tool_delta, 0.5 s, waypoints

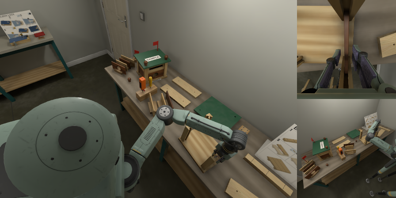R 410 851 267, 0 100 0, 48 1 -88, 32. Base. Camera 957, 0 76 65, 100 0 0

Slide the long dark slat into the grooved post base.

R502446454500500485500 B500500500
